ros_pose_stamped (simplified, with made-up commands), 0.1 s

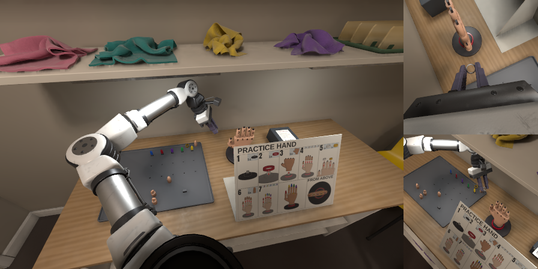R 755 -157 194, -12 -51 -85, -97 24 -1, 21. Base. Camera 253 -13 629, 73 -12 -67, -16 -99 0
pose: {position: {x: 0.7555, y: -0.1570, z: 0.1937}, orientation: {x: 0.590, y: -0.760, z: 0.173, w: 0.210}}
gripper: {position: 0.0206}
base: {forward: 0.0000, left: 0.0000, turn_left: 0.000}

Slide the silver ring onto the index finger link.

pose: {position: {x: 0.7431, y: -0.2022, z: 0.2175}, orientation: {x: 0.659, y: -0.695, z: 0.198, w: 0.211}}
gripper: {position: 0.0004}
base: {forward: -0.0001, left: 0.0000, turn_left: 0.000}
